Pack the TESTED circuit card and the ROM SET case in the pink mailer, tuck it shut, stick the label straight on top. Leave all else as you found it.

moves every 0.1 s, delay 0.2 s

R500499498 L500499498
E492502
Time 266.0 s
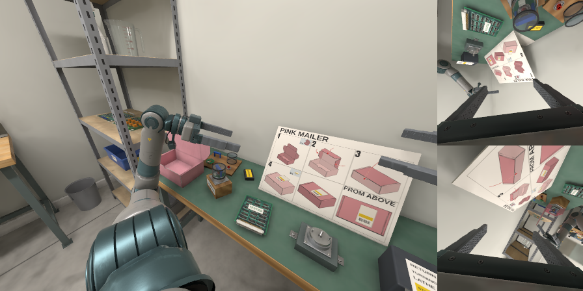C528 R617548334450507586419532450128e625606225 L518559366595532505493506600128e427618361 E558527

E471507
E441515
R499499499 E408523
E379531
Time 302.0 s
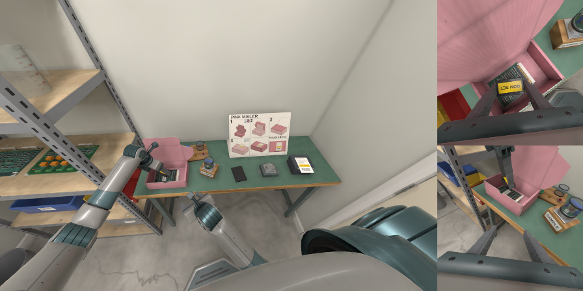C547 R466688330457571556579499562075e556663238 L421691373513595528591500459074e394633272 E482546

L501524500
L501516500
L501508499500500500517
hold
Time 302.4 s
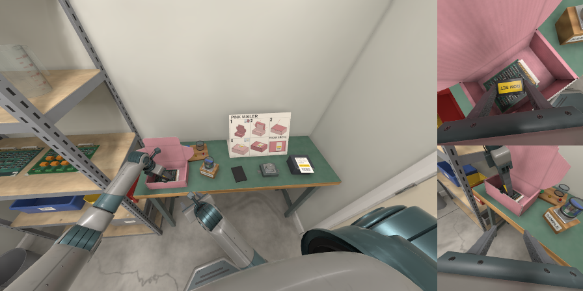C547 R466688330457571556579499562075e557663238 L421701374513595528592500460074e397636271 E482546

hold
hold
hold
hold
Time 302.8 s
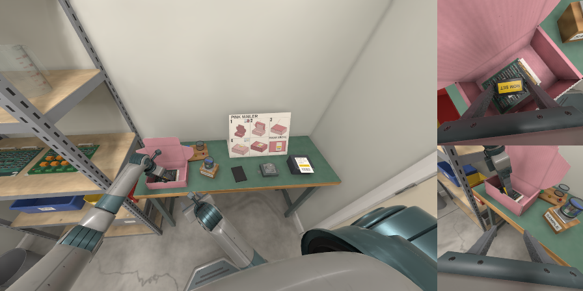C547 R466688330457571556579499562075e557663238 L421703374513595528592500460091e397636271 E482546

hold
hold
L500499499
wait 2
R500497514500495499500 L500482498
R500495528499490498500 L501464496
R500492540499486497500 L501447492
R501490543498484497494 L501442485499501501500
R502487543498484496500 L499449474498507503500
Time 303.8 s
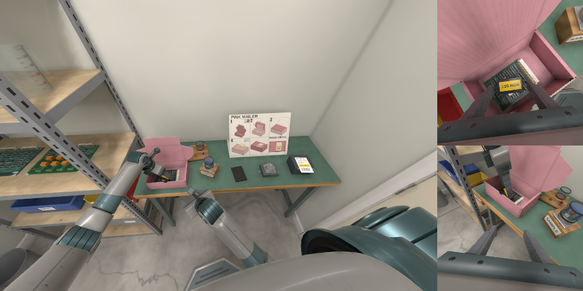C547 R466687335455572553575499566075e558664244 L421697373513595529592500460091e396636271 E482546

R503484543498484496476 L496458466495513506480
R503481541498483496500 L488464466493518508500
R504480540498483497491 L480464474492521510460
R505479540498483497500 L474463487492523510465
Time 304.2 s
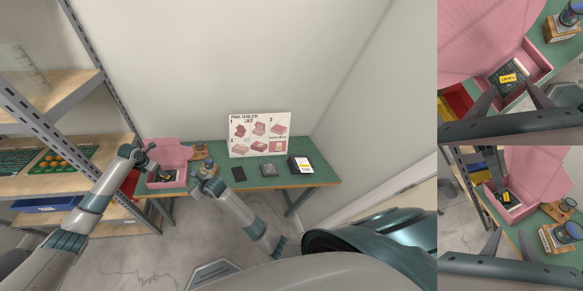C547 R466684349449575543562497579045e562663266 L420681365511596525588502453071e389632268 E482546

R506478540498484497500 L470462500491524511500
R507477540498484496500 L469462510491523511500
R507476539498484496500 L469463516491523511500
R507476538498483496500 L469464521492523511500
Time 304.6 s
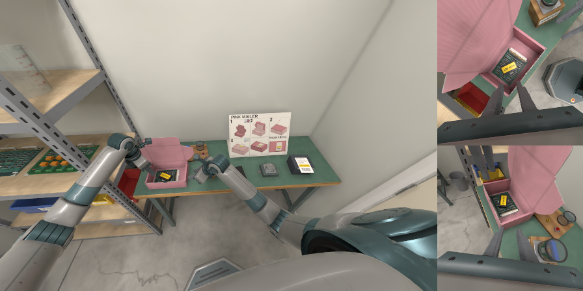C547 R468678362445578531546497589036e566657288 L412670362505599515573507432036e382624272 E482546

R508475538498483497500 L470465524492523511500
R508474537498484497500 L471467527492523511500
R509473537499484497500 L472469530492523511500
R509473536499484497500 L472472533492523511500
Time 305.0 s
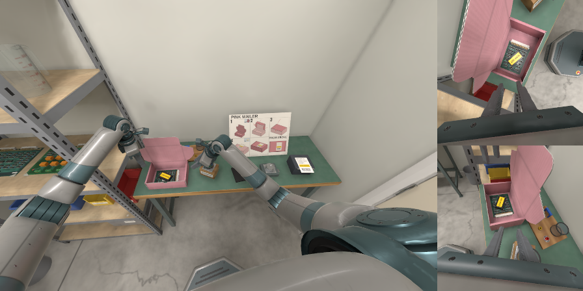C547 R470670374444581519529498596036e567648306 L402659368495600506552507415036e381610283 E482546

R509473537499484496500 L473475536492522511500
R509474537498484496500 L475480540493522511500
R508475535498485497500 L479486540493521510500
R506482525499489498500 L486491530496516508500
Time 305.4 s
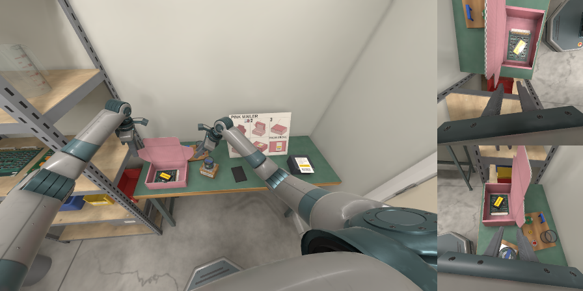C547 R473662386445583508511498599036e566636321 L393651380484599499529504404036e385596295 E482546

R504489513 L493495516
L497497505500504503500
R500497499
hold
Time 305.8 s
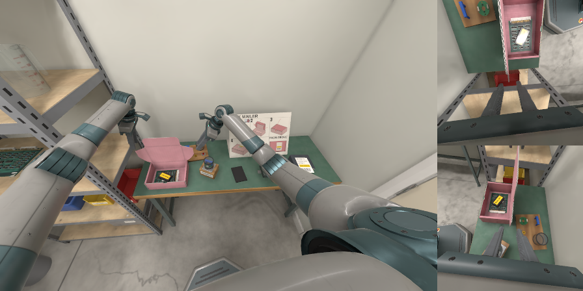C548 R474657394446584500499500600036e563626331 L389649388476597497512500401036e395586305 E482546

hold
hold
hold
hold
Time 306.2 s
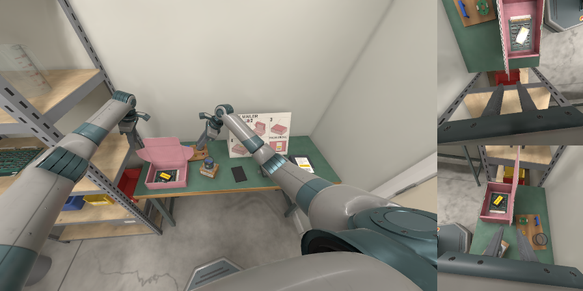C547 R475657394446584500499500600036e563626332 L388648389476597497512500401036e395586306 E482546

R499499499 L500499497
hold
hold
hold
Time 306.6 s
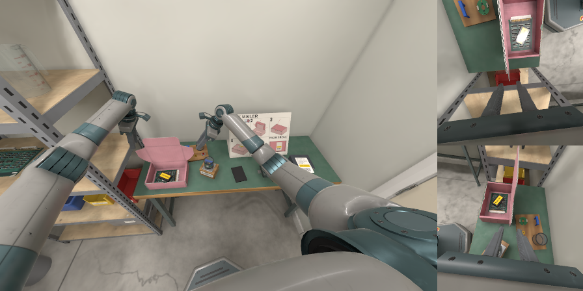C547 R474657394446584500499500600036e563626332 L388648389476597497512500401036e395586305 E482546

hold
R492512498 L501514499501500494500
R484524497500500499500 L501529499501500488500
R478534496 L500540499502500484500
R477534497 L500541499502500483500
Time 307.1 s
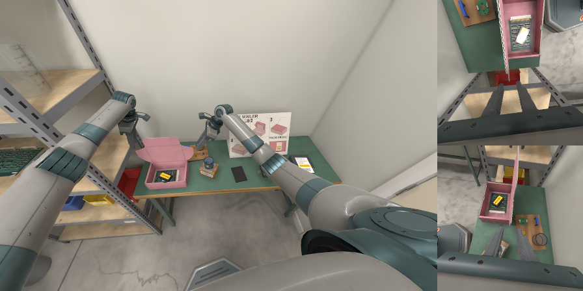C547 R474658394446584500499499600036e562626332 L388649389477597498511500401036e395586305 E482546

R480530498 L500536499502500485500
R485525498500500500500 L501529499502500489500
R491516498 L501518498502500493500
R496508499500500500500
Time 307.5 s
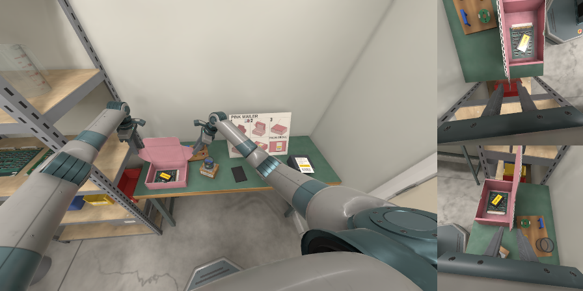C547 R467668394447585499499500600036e557628330 L389662389494600499512499401036e397590304 E482546

R499502499
hold
L501499498
R500499499500500500464 L501499498500500500464
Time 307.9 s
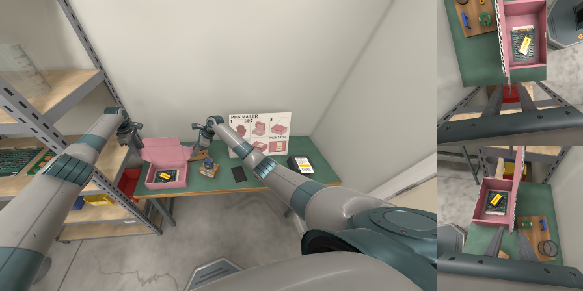C547 R464673394447585499499500600036e554628329 L388667390501600500511500401036e397592304 E482546

hold
hold
hold
R500499496500504500500 L502498496500496500500
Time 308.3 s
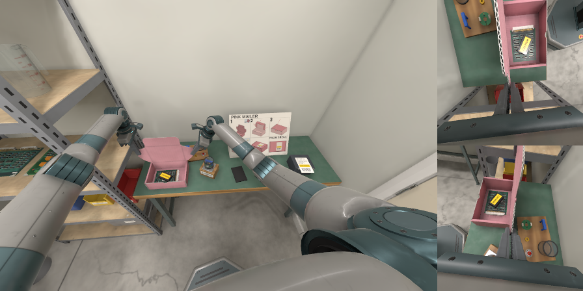C547 R464673394447585499499500600002e554628329 L388667390501600500511500401002e397592304 E482546

R500499493500512500500 L503498493500488500500
R499499489500519500500 L504498490500481500500
R498499487500523500500e501523477 L504498488500477500500
R497499486500525500500 L505498488500475500500
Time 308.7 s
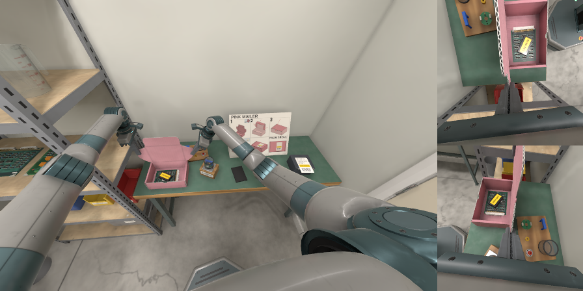C547 R464673393447585501503500600002e555630328 L389667389501600500515500401002e397592304 E482546

R496499486501526500500 L506499488501474500500
R495499487501526501500 L506499488502474500500
R494500487502526501500 L507499488502474500500
R493500487503525501500 L507499488503474500500
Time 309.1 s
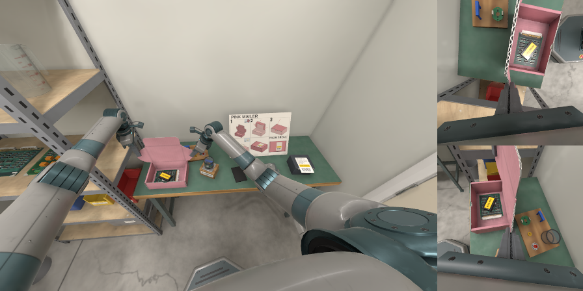C547 R464673390449585516529500596002e556637320 L389667386500600500540500408002e393596300 E482546

R493500486503525501500 L508500488503474499500
R492501486504525502500 L509500488504474499500
R492502486504525502500 L509501488505474499500
R491502487505525503500 L510501489505475498500
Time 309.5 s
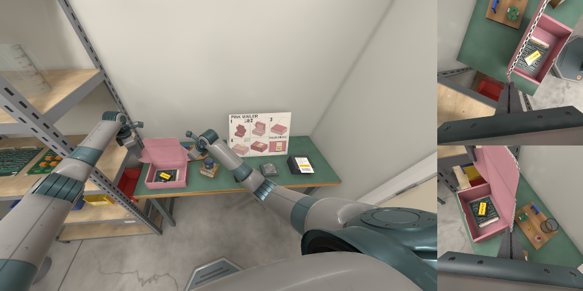C547 R462673386456584532555497583002e553644312 L391667383500600504565503424002e389602295 E482546

R491502487505524503500 L510501489506475498500e493517483
R491503488506524503500 L510502489506475498500
R490503489506524504500 L510502490506475497500
R490503489506524504500 L511502491507475497500
